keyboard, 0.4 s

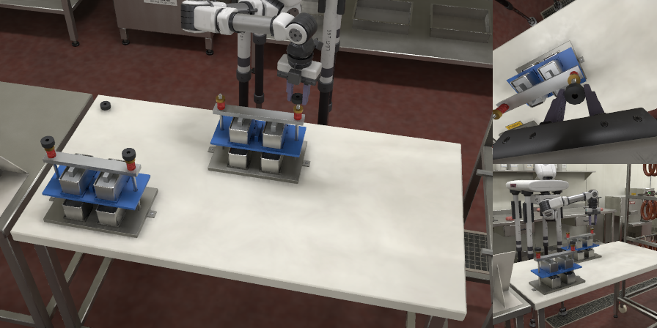R 134 1082 1394, 0 100 0, 91 0 -42, 34. Base. Camera 2140, -1 69 72, 100 1 0

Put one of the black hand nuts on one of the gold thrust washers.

> d3 f11 w7 x11
